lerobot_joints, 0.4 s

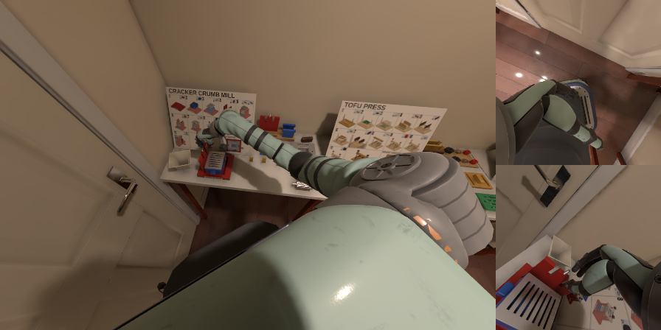R joints 32 19 -24 79 65 -66 -8, 540 -89 1004, 13 10 -99, 64 75 16, 18, tips 12 24 105, 17 55 105, 3 55 105. L joints -7 9 -22 32 91 -17 69, 160 205 617, 53 -68 -51, 27 -43 86, 81, tips 13 10 103, 18 -89 104, 3 -90 105. Torso joints 443. Base. Head -29 57. Camera 54 -33 1562, 47 -26 -84, -48 -88 0
{"right_j1.pos": 32.4, "right_j2.pos": 19.4, "right_j3.pos": -24.1, "right_j4.pos": 79.1, "right_j5.pos": 65.4, "right_j6.pos": -66.4, "right_j7.pos": -7.5, "right_grip.pos": 23, "right_thumb_x.pos": 12.5, "right_thumb_y.pos": 23.8, "right_thumb_z.pos": 104.7, "right_index_x.pos": 17.5, "right_index_y.pos": 54.9, "right_index_z.pos": 105.2, "right_middle_x.pos": 3.0, "right_middle_y.pos": 54.9, "right_middle_z.pos": 105.2, "left_j1.pos": -7.3, "left_j2.pos": 9.1, "left_j3.pos": -22.1, "left_j4.pos": 32.2, "left_j5.pos": 90.5, "left_j6.pos": -17.4, "left_j7.pos": 69.2, "left_grip.pos": 100, "left_thumb_x.pos": 12.7, "left_thumb_y.pos": 10.4, "left_thumb_z.pos": 103.3, "left_index_x.pos": 17.8, "left_index_y.pos": -89.1, "left_index_z.pos": 104.2, "left_middle_x.pos": 3.4, "left_middle_y.pos": -89.6, "left_middle_z.pos": 105.2, "t1.pos": 442.7, "forward.pos": 0.0, "left.pos": 0.0, "turn_left.pos": 0.0, "pan.pos": -28.6, "tilt.pos": 57.2}

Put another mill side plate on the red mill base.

{"right_j1.pos": 23.1, "right_j2.pos": 24.5, "right_j3.pos": -18.5, "right_j4.pos": 91.9, "right_j5.pos": 56.5, "right_j6.pos": -65.2, "right_j7.pos": 5.4, "right_grip.pos": 23, "right_thumb_x.pos": 12.6, "right_thumb_y.pos": 23.6, "right_thumb_z.pos": 104.7, "right_index_x.pos": 17.4, "right_index_y.pos": 55.0, "right_index_z.pos": 105.2, "right_middle_x.pos": 3.0, "right_middle_y.pos": 55.0, "right_middle_z.pos": 105.2, "left_j1.pos": -7.3, "left_j2.pos": 9.1, "left_j3.pos": -22.1, "left_j4.pos": 32.1, "left_j5.pos": 90.6, "left_j6.pos": -17.4, "left_j7.pos": 69.1, "left_grip.pos": 100, "left_thumb_x.pos": 12.7, "left_thumb_y.pos": 10.3, "left_thumb_z.pos": 103.3, "left_index_x.pos": 17.8, "left_index_y.pos": -89.0, "left_index_z.pos": 104.3, "left_middle_x.pos": 3.4, "left_middle_y.pos": -89.5, "left_middle_z.pos": 105.2, "t1.pos": 442.9, "forward.pos": 0.0, "left.pos": 0.0, "turn_left.pos": 0.0, "pan.pos": -28.6, "tilt.pos": 57.2}
